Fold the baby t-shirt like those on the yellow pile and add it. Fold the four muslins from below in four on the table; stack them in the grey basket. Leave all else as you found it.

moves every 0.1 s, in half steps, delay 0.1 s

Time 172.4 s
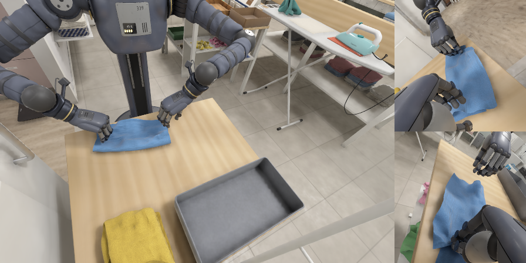C551 R427639356507600506599493508000t516543624i522552626m504544623r488547622l472549609e331595386 L487628370497600500593502537030t515475624i521431626m504431625r488430621l472428610e555580441

R498506498498504500500 L484514493499518496500
L493508495
R500504500
L500500500500500500500
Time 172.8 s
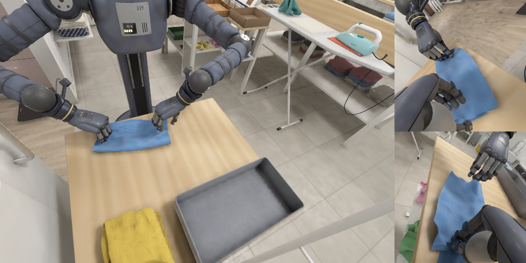C551 R427640356507600505600492504000t516543624i522552626m504544623r488547622l472549609e330594387 L483631368500600500597500523030t515475624i521431626m504431625r488430621l472428610e551582436

hold
hold
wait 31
L498504498
L498508498
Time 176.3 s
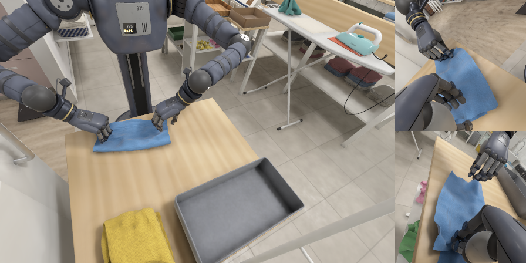C551 R427640356507600505600492504000t516543624i522552626m504544623r488547622l472549609e330594387 L483631368500600500597500523030t515475624i521431626m504431625r488430621l472428610e551582436

L495512497
L495514497e494500493
L493516497
L495516497
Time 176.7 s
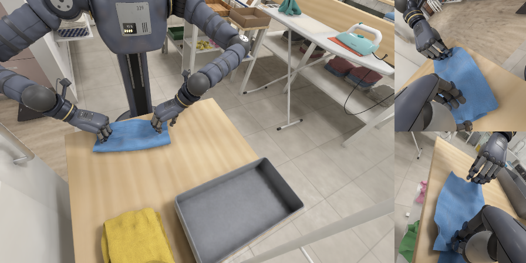C551 R427640356507600505600492504000t516543624i522552626m504544623r488547622l472549609e330594387 L482634367500600500597500523030t515475624i521431626m504431625r488430621l472428610e550583436

L493518497
L493516497
L493516497
L493516497
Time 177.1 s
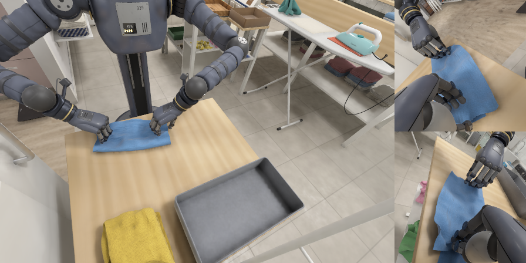C551 R427640356507600505600492504000t516543624i522552626m504544623r488547622l472549609e330594387 L481637367500600500597500523030t515475624i521431626m504431625r488430621l472428610e549584435

L494516499
L496516499
L496514499
L497510496
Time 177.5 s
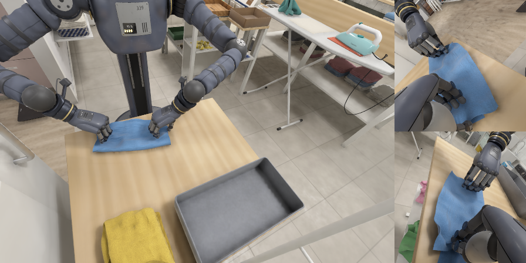C551 R427640356507600505600492504000t516543624i522552626m504544623r488547622l472549609e330594387 L479641367500600500597500523030t515475624i521431626m504431625r488430621l472428610e548586434

L500506498
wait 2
Li500498500
Lt500496500i500504500m500505500r500504500l500505500
L498506498
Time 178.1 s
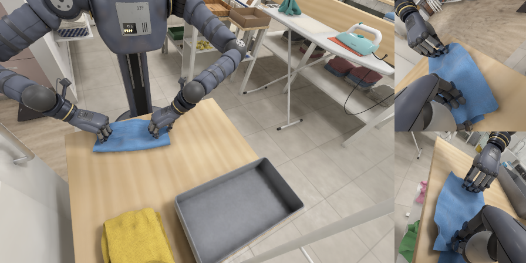C551 R427640356507600505600492504000t516543624i522552626m504544623r488547622l472549609e330594387 L479641366500600499597501523029t515475624i521433625m504431625r488430621l472428610e547587434

L496506499m500505500r500504500l500506499
L498506498t500497500i500504500m500505500r500504500l500506499
L498506498t500497500i500504500m500505500r500504500l500506500
L496506499t500496500i500504500m500505500r500504500l500505500
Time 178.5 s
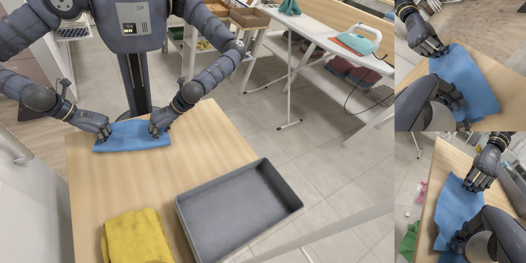C551 R427640356507600505600492504000t516543624i522552626m504544623r488547622l472549609e330594387 L478641366499600499597501523019t515471624i521438625m504438625r488436621l472437609e547587434

L496506499t500496500i500504500m500505500r500504500l500505500
L496506499t500495500i500504500m500505500r500504500l500505500
L496506499t500495500i500504500m500505500r500504500l501505500
L496506499t500494500i500505500m500505500r500504500l501505500
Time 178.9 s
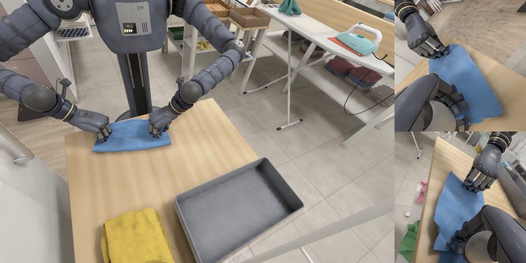C551 R427640356507600505600492504000t516543624i522552626m504544623r488547622l472549609e330594387 L477641366500600499597500523011t515469625i521442625m504444625r488441621l472443609e546587433

L496506499t501494500i500505500m500505500r500504500l500505500
Lt501497500i500506500m500506500r500504500l500505500
Lt501498499i500506499m500506499r500504500l500504500
Li500506499r500504500
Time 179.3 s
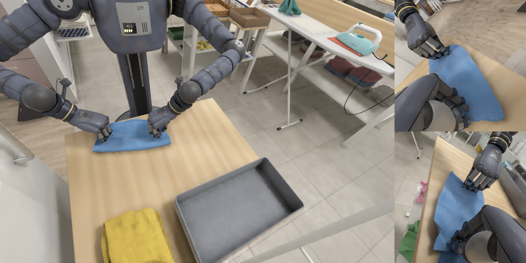C551 R427640356507600505600492504000t516543624i522552626m504544623r488547622l472549609e330594387 L476640366500600499597500523005t515467625i521447626m504449626r488446621l472449609e546587432

Lt501484495i499507497m501505497r500506500
Lt503468488i498514494m501508496
Lt506456477i498520489m501511493
Lt505458477i498521489
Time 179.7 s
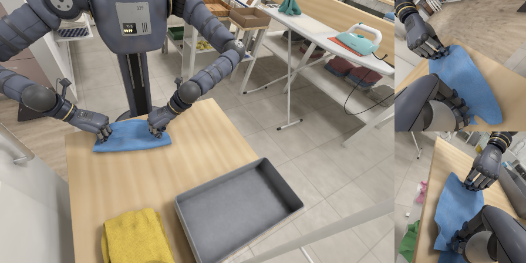C551 R427640356507600505600492504000t516543624i522552626m504544623r488547622l472549609e330594387 L476641366500600499597500523000t515464624i521450625m504451626r488452622l472451609e546587432

L502500500m500512493r500501500
L500492500t505459477
L498480498i498522488
L494468499501500496500i498523488
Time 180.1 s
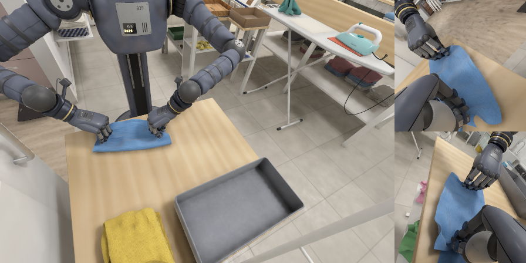C551 R427640356507600505600492504000t516543624i522552626m504544623r488547622l472549609e330595387 L476640366500600500597500523000t515463624i521449626m504450626r488453622l472451609e546587432

L487464499502500491500t506459477m501513493e494464481
L483466495503500487500
L483472495503500487500
L487480497502500491500
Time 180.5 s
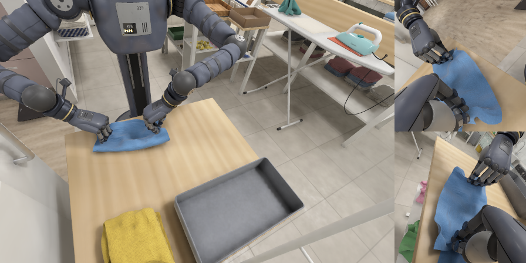C551 R427640356507600505600492504000t516543624i522552626m504544623r488547622l472549609e330594387 L473632365507600501597493523000t515462624i521449626m505450626r488453622l472451609e544580429

L493488497501500496500
L498496498
hold
hold
R498504500501502496500 L491490498
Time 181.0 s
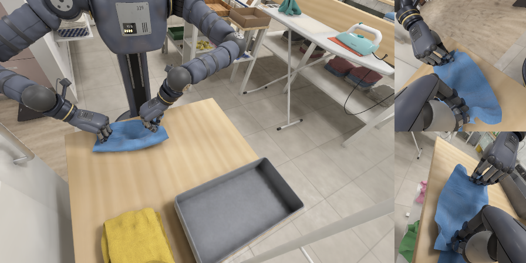C551 R427640356507600505600492504000t516543624i522552626m504544623r488547622l472549609e330594387 L472630365510599502597490523000t515462624i521449626m505450626r488453622l472451609e543577426

R498504500500506490500 L481480496
R496504499501508484500 L468472492
R494504499499510478500 L459468490
R494504499499510478500e472478524 L453470489
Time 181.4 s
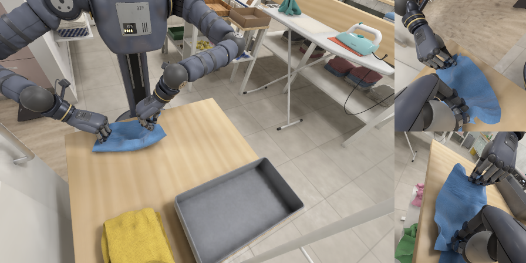C551 R427640356514599505599486501000t516543624i522552626m504544623r488547622l472549609e327593389 L468627364510599502597490523000t515462624i521449626m505450626r488453622l472451609e540576424

R496502501499510478500 L451476488
R496502501500512480500 L449482488
R496502501498510482500 L449486488
R496502501499508486500 L455490491
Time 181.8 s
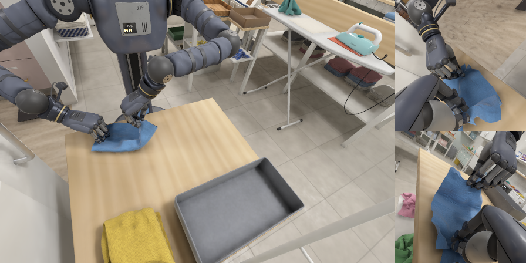C551 R426640356530595503595470493000t516543624i522552626m504544623r488547622l472549609e322589394 L458621361510599502597490523000t515462624i521449626m505450626r488453622l472451609e533573418

R498502500498506490500 L468494492
R500502500499504494500 L485498497
hold
hold
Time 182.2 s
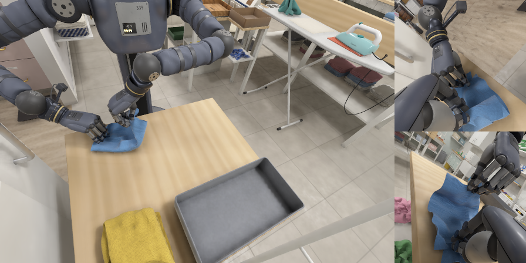C551 R426640356538593501592462489000t516543624i522552626m504544623r488547622l472549609e320588396 L451620360510599502597490523000t515462624i521449626m505450626r488453622l472451609e528572415

hold
hold
R500500500
L500500500
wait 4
R496498501t504535479i496475487m501495496r500502500l500501500 L496500499
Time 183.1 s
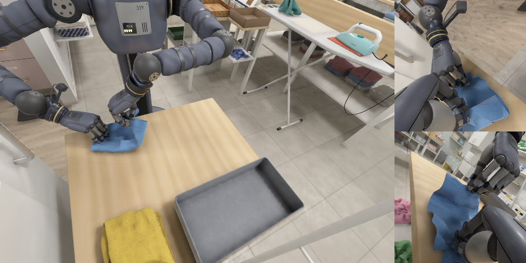C551 R426640356538592501592462489000t516543624i522552626m504544623r488547622l472549609e320588396 L451620360510599502597490523000t515462624i521449626m505450626r488453622l472451609e528572415

R494496501t502518491i498489495m500505500r499508500l499507500 L491502498
R492496502t499493499i499507499m499519502r500516501l499518501 L491502498
R490496500t498481501i499514499m498520502r500518500l500518500 L491502498
R490496500t498477502i498514498m499518502r501511499 L491500498
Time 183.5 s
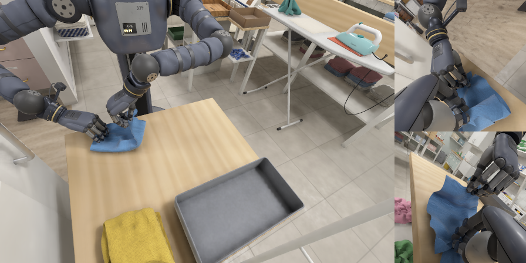C551 R425640356538592501592462489000t516545622i523557627m505549623r487555622l471557610e319587397 L449620359510599502597490523000t515462624i521449626m505450626r488453622l472451609e527573414

R490494502t499485501i499510499m499512500r500507499l501507499 L490500500e493494495
R485494505t500496500i499503500m500505500r500504500 L489502498500498498500e491490494
R479492506500502500500m500501500 L487504497501498496500
R471490508 L483504497501498496500
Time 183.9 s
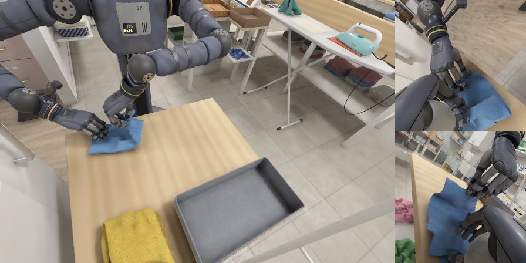C551 R422638356538592501592462489030t515525624i521569625m504570625r488568621l472571609e318583398 L447621359511599502596489524000t515462624i521449626m505450626r488453622l472451609e525572413

R467488509500502498500e485420499 L481506496501496494500
R469488510500504500500 L481506496
R479492506e503420485 L485506497499498496500e489502496
R485494505e500460498 L489506498e486496493
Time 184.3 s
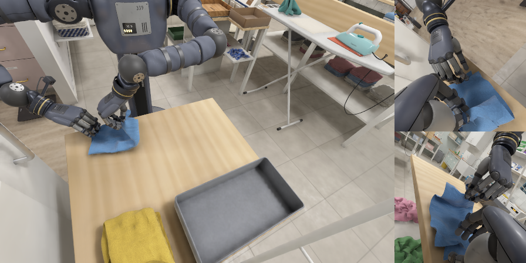C551 R415636358538593500592462487028t515525624i521569625m504568625r488569621l472571609e315566397 L443622358514599503595485526000t515462624i521449626m505450626r488453622l472451609e521571411

R482494502500502500500e496480509 L489504498500498498500e489492494
R478494504500504500500e494480511 L489504498e489500494
R481496506e493482514 L489504498500500498500
R483496506502502500500e493488514 L489506498499500496500
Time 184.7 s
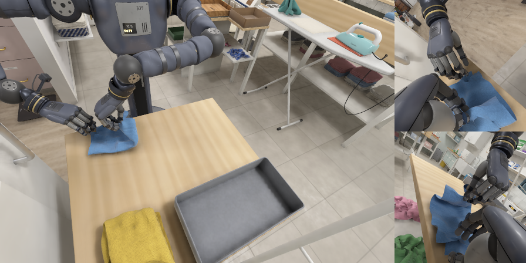C551 R411635359538592499591462485028t515525624i521569625m504568625r488569621l472571609e315560398 L441623358516599503595484527000t515462624i521449626m505450626r488453622l472451609e518570410

R477494507502504500500e493486518 L487508497499498496500
R471492506500504500500e487486527 L481510496499498496500
R465492507500504500500e483490536 L477514497499500496500
R461488510500506500500e482486542 L474518493497500495500
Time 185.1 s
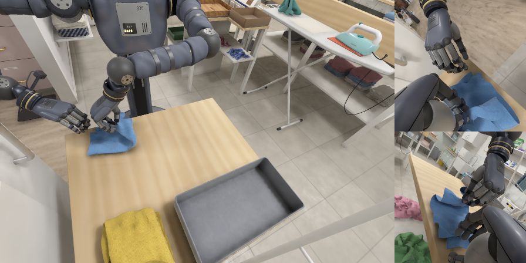C551 R406633360538592498591462483028t515525624i521569625m504568625r488569621l472571609e313556402 L437625357519598503594481528000t515462624i521449626m505450626r488453622l472451609e514570409

R453488512500508502500e483484548 L470524492497498495500
R449488512501508504500 L468530492497498495500
R451488512501510504500 L468534492497500495500
R461490510501508504500 L474530491497500495500
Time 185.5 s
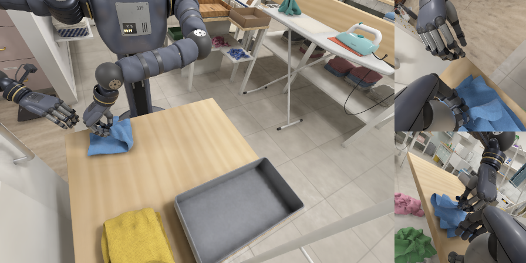C551 R396631362537593496590463477028t515525624i521569625m504568625r488569621l472571609e310553412 L431631355523597502593478529000t515462624i521449626m505450626r488453622l472451609e507572407

R473492508501506504500e494488530 L481522496497500496500
R487496505 L491512498e487510499
Le498508500
hold
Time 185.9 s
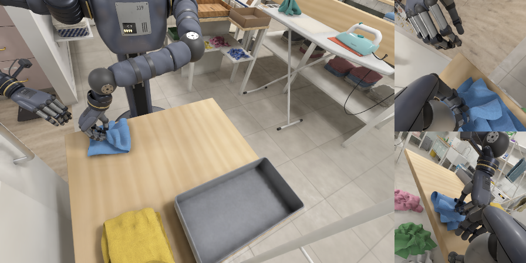C551 R391630363535594495590465473028t515525624i521569625m504568625r488569621l472571609e308550418 L428635354525597500593476529000t515462624i521449626m505450626r488453622l472451609e501574406

hold
hold
L496500499
L493502495499498504500
R500500500 L489504494500498508500
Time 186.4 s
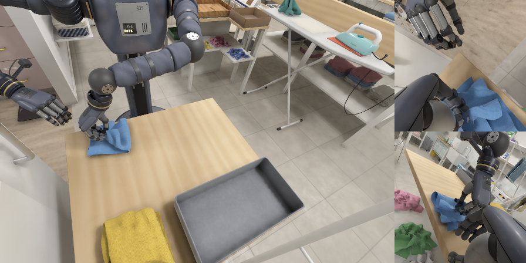C551 R391629363535594495590465473028t515525624i521569625m504568625r488569621l472571609e308550418 L428635354525597500593476529000t515462624i521448626m505450626r488453622l472451609e501574406

L488506492500498510500
L487508495500498510500
L489510496500500510500
L491510498500500508500
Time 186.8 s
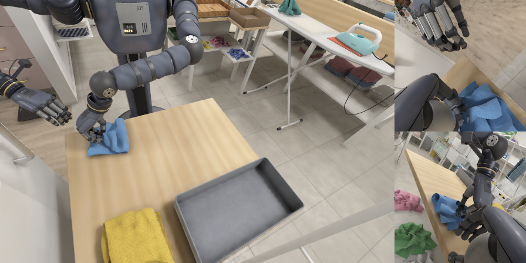C551 R391630363535594495590465473028t515525624i521569625m504568625r488569621l472571609e308550418 L425636352518598500594482531000t515462624i521449626m505450626r488453622l472451609e501577406

L496508499
L498504498500500502500
hold
hold
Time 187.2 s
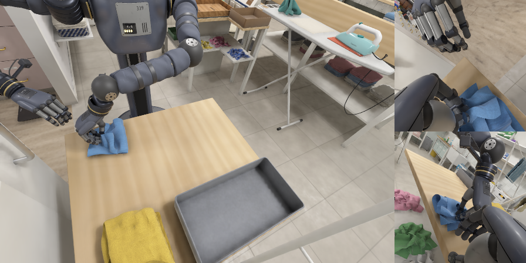C551 R391630363535594495590465473028t515525624i521569625m504568625r488569621l472571609e308550418 L423638352515599500594486531000t515462624i521449626m505450626r488453622l472451609e500579407

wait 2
L498498500500500502500t505461478i498523489m500513493
L494498499499500506500t503473487i499512494m499504496r499493501l498494501
L491498498499500506500t500498497i500490500m499489499r499483501l498484501
L491498496499500506500t500514500i500483501m499481500r500481501l500478500
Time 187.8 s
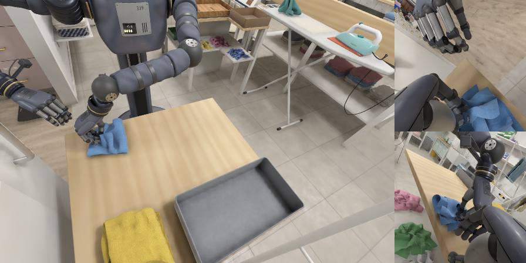C551 R391630363535594495590465473028t515525624i521569625m504568625r488569621l472571609e308550418 L423637351512599500594488530000t515462624i521449626m505449626r488452622l472450609e500580407

L491496496500500508500t499519501i501483499m500483500r501482500l501484499
L493498497500500508500i500487499m500488500r501491499
L493498497499500506500t500506501i500495500m500496500r500495499l501496499
L493498497499500506500
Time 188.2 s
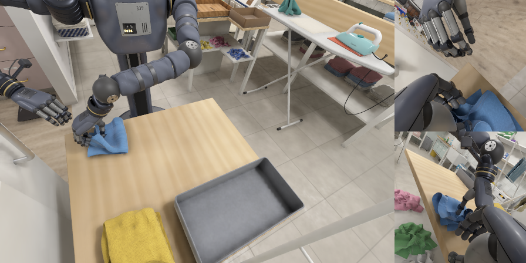C551 R391630363535594495590465473028t515525624i521569625m504568625r488569621l472571609e308550418 L420637351507600500595493530032t515477624i521430625m504430625r488430622l471429609e500582407

L491498498497500507500l501498500
L493498495497500507500
L493498495499500506500
L491498498499500506500
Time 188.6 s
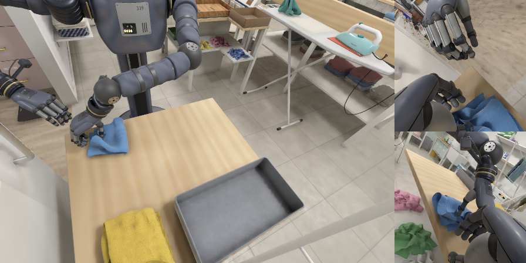C551 R391630363535594495590465473028t515525624i521569625m504568625r488569621l472571609e308550418 L419637350502600499595498530035t515478625i521429626m504429625r487428622l472426609e500583408

L491498498500500508500
L491496498500500508500
L491488496499500506500
L489478494497502507500
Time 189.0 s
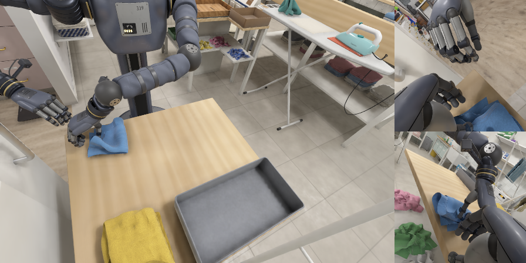C551 R391630363535594495590465473028t515525624i521569625m504568625r488569621l472571609e308550418 L417636349497600499595503531035t515478625i521429626m504429625r487428622l473426609e500585408

L491468494498500509500
L497462496498500509500
L508460500497500507500e524472497
L517464503e528462496
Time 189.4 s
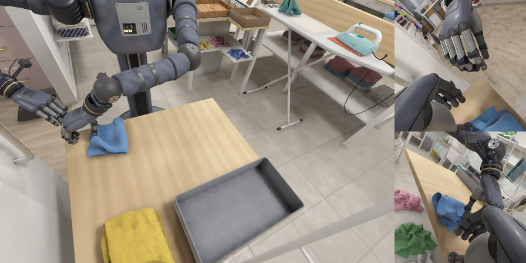C551 R391630363535594495590465473028t515525624i521569625m504568625r488569621l472571609e308550418 L415630348491600497595509530035t515478625i521429626m504429625r487428622l473426609e500584408

L530466508e537470501
L537468513e542478504
L537476511
L529484510
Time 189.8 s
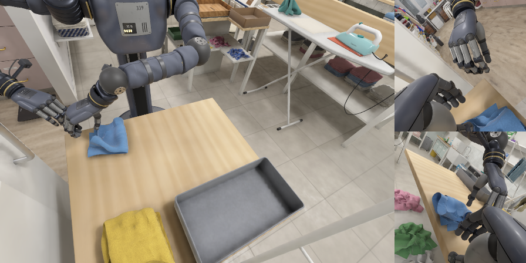C551 R391630363535594495590465473028t515525624i521569625m504568625r488569621l472571609e308550418 L420622349490599496595511530034t515478625i521429626m504429625r487428622l473426609e508577408

L516492507
hold
L500500500
hold
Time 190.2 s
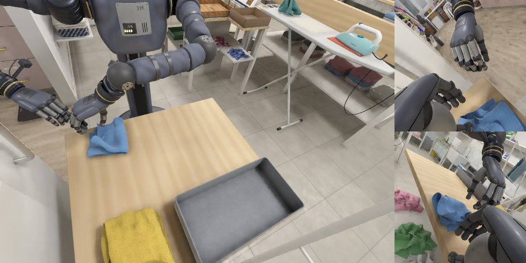C551 R391629363535594495590465473028t515525624i521569625m504568625r488569621l472571609e308550418 L424620351490599496595511530034t515478625i521429626m504429625r487428622l473426609e512576409

L502502500
L505508503502504498500
L507516507501510496500
L510528508500516492500
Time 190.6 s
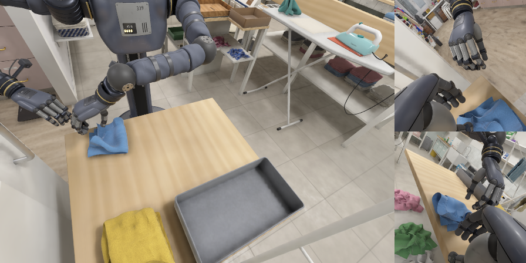C551 R391629363535594495590465473028t515525624i521569625m504568625r488569621l472571609e308550418 L425622351491600497596509528034t515478625i521429626m504429625r487428622l473426609e512577409

L512538508502518489500
L510542508504520489500
L507542507502518489500
L505544505501512494500
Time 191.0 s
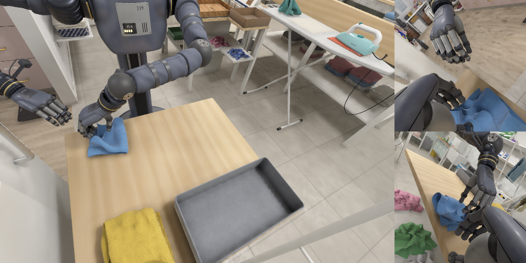C551 R391630363535594495590465473028t515525624i521569625m504568625r488569621l472571609e308550418 L427629353498600499599502515034t515478625i521429626m504429625r487428622l473426609e509580409

L503542505
L501532504
L500522502
L500512500
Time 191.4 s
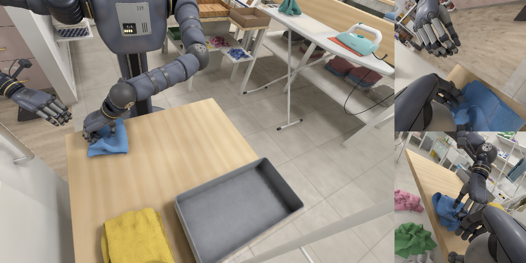C551 R391630363535594495590465473028t515525624i521569625m504568625r488569621l472571609e308550418 L428637354500600500599500511034t515478625i521429626m504429625r487428622l473426609e507584409

hold
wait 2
Lt500494500i500506500m500504500r500504500l500504500
L498500500i500507500m500505500r500505500l500505500
L496500499t500494500i500507500m500505500r500505500l500505500
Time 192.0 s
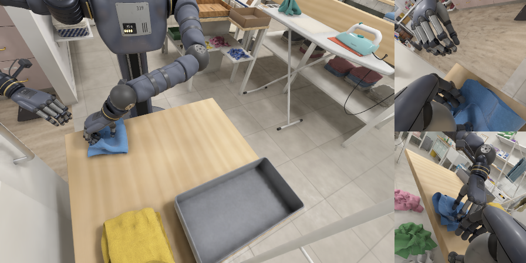C551 R391630363535594495590465473028t515525624i521569625m504568625r488569621l472571609e308550418 L428638354500600500599500511032t515477625i521430626m504430625r487429622l473427609e507585410

L496500499t500494500i500507500m500505500r500505500l500505500
L496500501t500495500i500507500m500505500r500505500l500505500
Lt500494499i500507499m500505500r500505500l500505500
L498500500t500494499i500507499m500505500r500505500l500505500
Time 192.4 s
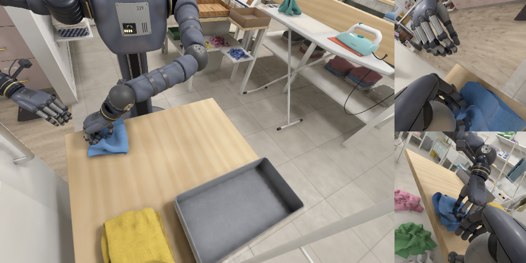C551 R391630363535594495590465473028t515525624i521569625m504568625r488569621l472571609e308550418 L427639353500600500599500511016t515469625i521440626m504437625r487436622l472434609e506585409

L496500499t500495500i500506500m500505500r500505500l500505500
Li500505500m500505500r500505500l500505500
L496500501t500497500i500506499m500505500r500505500l500505500
Lt500495500i500506499m500505500r500506500l500505500
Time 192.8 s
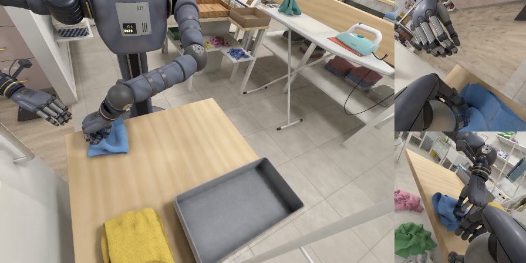C551 R391630363535594495590465473028t515525624i521569625m504568625r488569621l472571609e308550418 L426639353500600500599500511003t515463625i521448626m504443625r487442622l472440609e506585409

L500500500m500505500r500506500l500505500
Lt500493500m500506500r500506500l500505500
Lt500496499i500502499m500506500r500506500l501505500
Lt502480493i499510496m500504498l501505500
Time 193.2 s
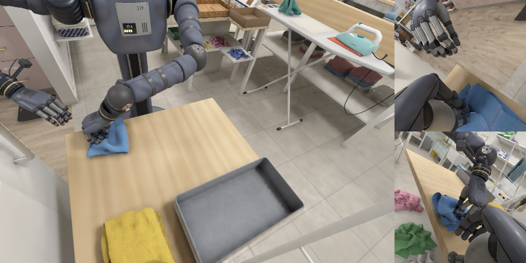C551 R391630363535594495590465473028t515525624i521569625m504568625r488569621l472571609e308550418 L426639353500600500599500511000t515463626i521450626m504450626r487449622l472447609e505585409

Lt504465484i497519492m501507495
Lt506454474i496524487m501510493
L502496502
L507482503500496500500e511480496
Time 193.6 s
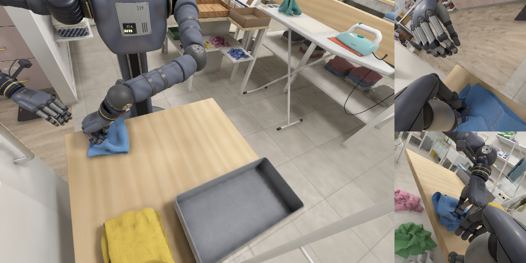C551 R391630363535594495590465473028t515525624i521569625m504568625r488569621l472571609e308550418 L426639353500600500599500511000t513458625i522454624m505450625r487453622l473451609e505585409

L511468504500490500500i496521488e524474499
L522452506500486500500e537470503
L528444508500482500500e546468507
L537442509500478500500e553460510
